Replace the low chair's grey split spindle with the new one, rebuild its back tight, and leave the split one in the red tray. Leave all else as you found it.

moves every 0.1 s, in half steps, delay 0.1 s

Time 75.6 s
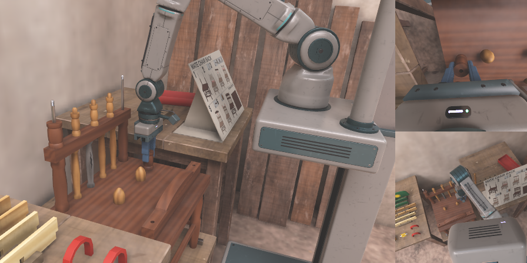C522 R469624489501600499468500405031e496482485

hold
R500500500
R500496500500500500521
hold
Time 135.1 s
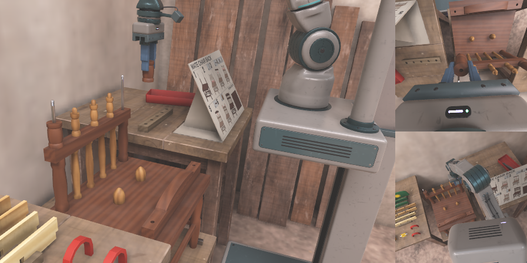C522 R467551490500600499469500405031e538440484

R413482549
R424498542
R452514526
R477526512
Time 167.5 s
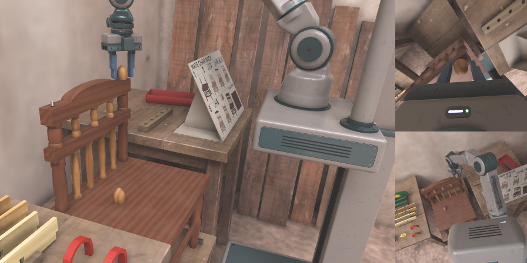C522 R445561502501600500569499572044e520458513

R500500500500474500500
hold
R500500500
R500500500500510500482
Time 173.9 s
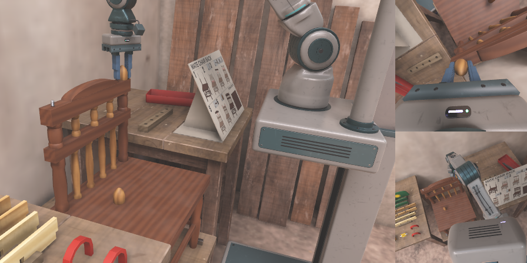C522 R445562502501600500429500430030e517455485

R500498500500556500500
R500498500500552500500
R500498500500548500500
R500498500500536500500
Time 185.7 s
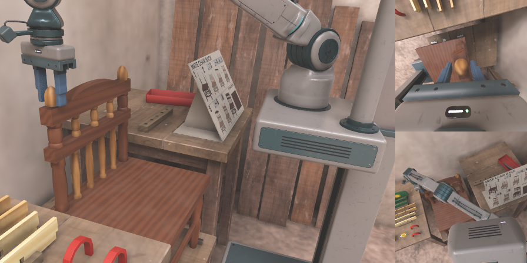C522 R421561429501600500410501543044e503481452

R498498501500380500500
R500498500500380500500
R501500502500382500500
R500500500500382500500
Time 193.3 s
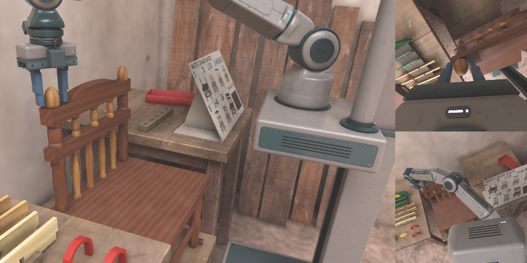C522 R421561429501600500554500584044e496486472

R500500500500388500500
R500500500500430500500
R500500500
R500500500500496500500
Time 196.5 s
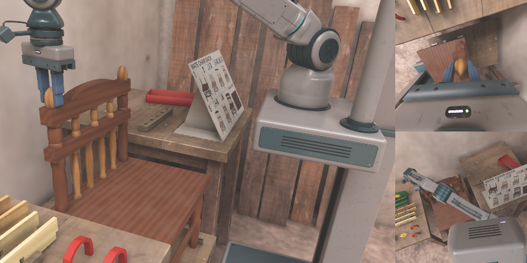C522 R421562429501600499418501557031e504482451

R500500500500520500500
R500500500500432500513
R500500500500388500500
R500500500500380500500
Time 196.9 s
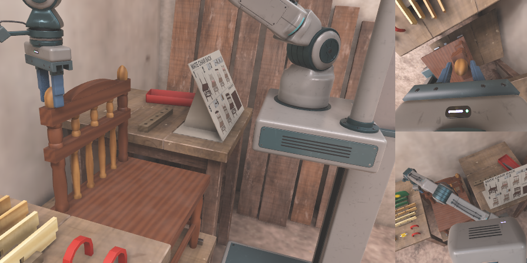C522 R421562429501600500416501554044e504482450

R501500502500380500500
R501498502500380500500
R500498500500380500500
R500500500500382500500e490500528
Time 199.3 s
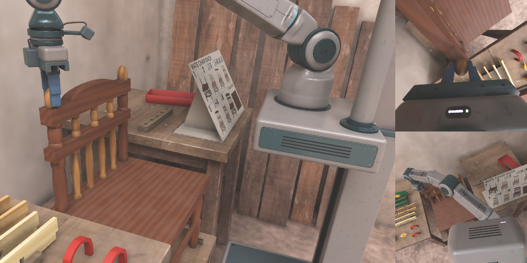C522 R421562429501600500557499418031e499482465

R500498500500608500500
R500498500500604500500
R498498501500594500500
R498498501500584500500
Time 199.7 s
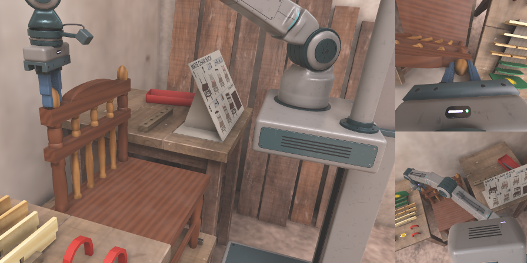C522 R421562429501600499483500402031e500482461

R498498501500570500500
R498498501500556500500
R500498500500550500500
R500498500500550500500
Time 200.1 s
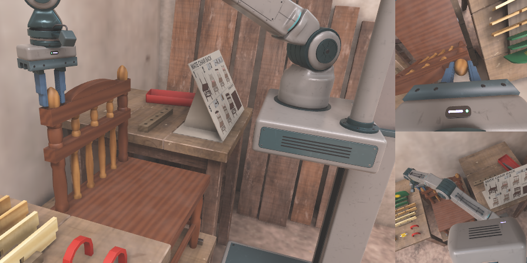C522 R421562429501600499438500422031e501481458

R498498501500550500500
R498498501500550500500
R499498503500550500500
R501498502502552499500
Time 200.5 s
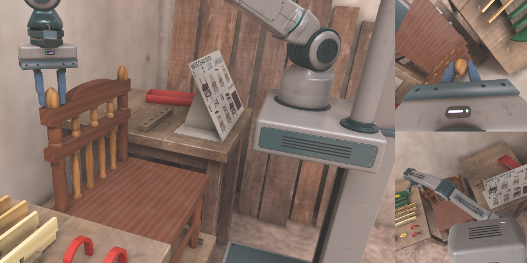C522 R421562429501600499413500450031e502481456

R501498502502552499500
R501498502500548500500
R501498502500538500500
R500500500500484500500
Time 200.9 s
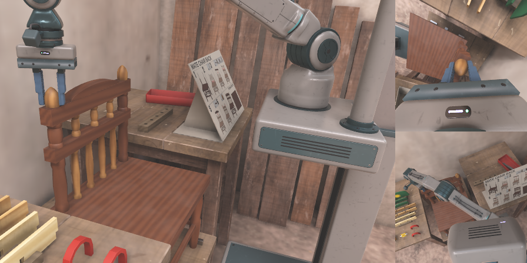C522 R421562429501600499401501483031e502481454

hold
hold
hold
hold
R501500502500498500522
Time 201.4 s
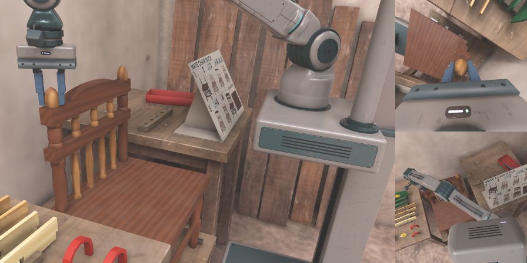C522 R421562429501600499404501473030e502482455

hold
hold
hold
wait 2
R500470500
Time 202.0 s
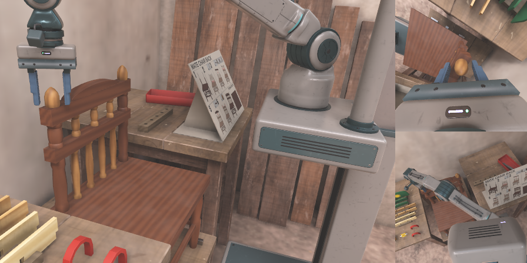C522 R421562429501600499404501473052e502481455

R503442501
R516434506500492500500
R535444513500482500500
R568456525500468500500
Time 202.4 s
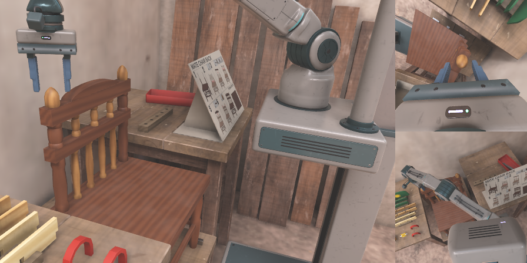C522 R423552429501600499404501470052e505477456

R599466536500454500500
R618470543500446500500
R625470546502442499500
R626470545502440499500
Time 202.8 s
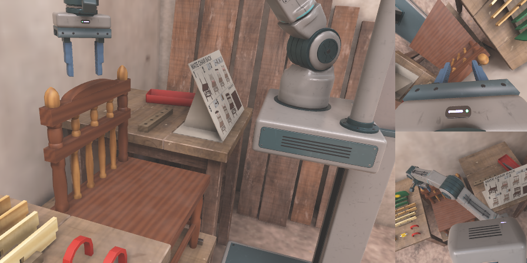C522 R442544436500600499418500442052e520456462

R626470545502440499500
R620472542501444497500
R606476539501450497500
R578484528501462497500
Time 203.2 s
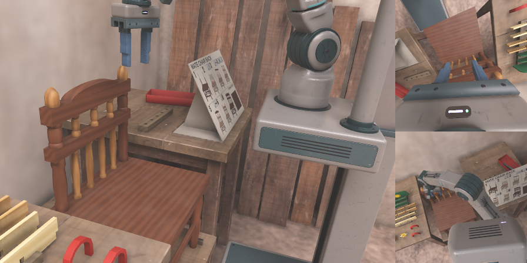C522 R469538446500600500450500413052e542439472

R550488518500476500500
R523494506500488500500
R507498503
R498500501501500497500
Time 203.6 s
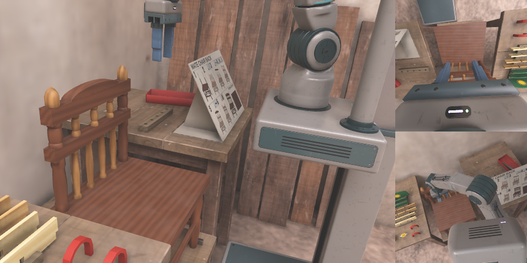C522 R480535450500600500469500405052e554434477

R498500501
hold
hold
hold
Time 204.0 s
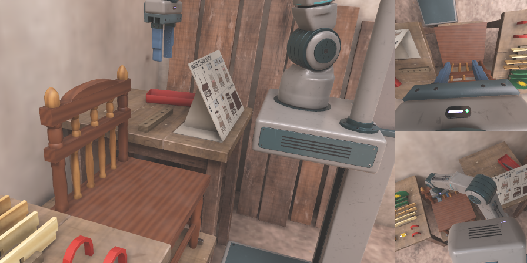C522 R481535450501600500469500405052e553434477

hold
hold
hold
hold
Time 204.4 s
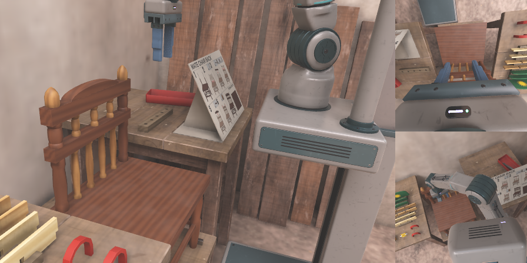C522 R481535450501600500469500405052e553434477

hold
hold
hold
hold
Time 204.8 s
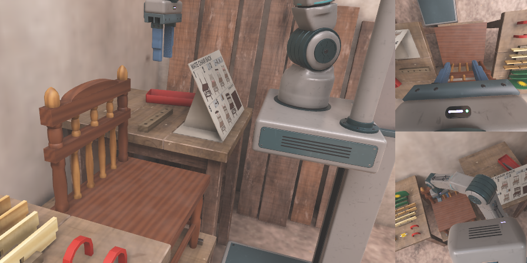C522 R481535450501600500469500405052e553434477

done
